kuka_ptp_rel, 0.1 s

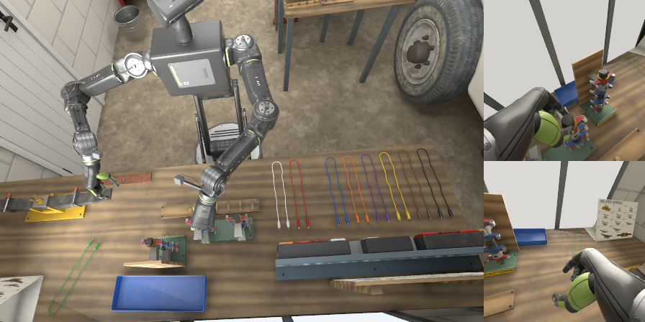R joints 37 76 -34 112 54 -61 79, 515 -382 208, 26 36 -90, 82 -58 1, 27, tips 15 17 124, 15 76 125, 6 44 74, -10 40 66, -21 39 60. L joints 89 13 -79 55 79 -55 40, 676 -12 257, -6 -37 -93, -98 18 0, 11, tips 15 -28 124, 15 -63 125, 6 -45 63, -10 -43 56, -22 -41 51. Torso joints 443. Base. Camera 871 242 1167, -41 -7 -91, 6 99 -11

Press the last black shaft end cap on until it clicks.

R: GRIP(27.6)
L: PTP_REL {A1 -0.01, A2 -0.03, A3 0.01, A4 -0.06, A5 0.02, A6 0.00, A7 -0.04}
L: GRIP(0.0)
L: SET_thumb({thumb_x 0.4, thumb_y -0.8, thumb_z -1.2})
L: SET_little({little_x -0.4, little_y -1.2, little_z 0.0})
